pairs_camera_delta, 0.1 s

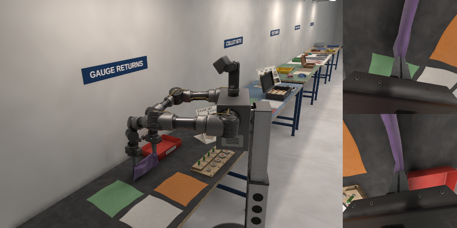R -121 262 1783, 5 94 34, -83 -15 54, 2. L -235 324 1631, 5 94 34, 83 15 -54, 2. Base. Camera 985, -5 -94 -34

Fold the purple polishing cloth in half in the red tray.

R: position x=-2 y=-25 z=-9 rotation rx=+0.0 ry=+0.1 rz=-0.2 grip=+1 | L: position x=-2 y=-25 z=-9 rotation rx=-0.1 ry=+0.0 rz=-0.1 grip=+1 | base forward=+0 left=+0 turn_left=+0.0
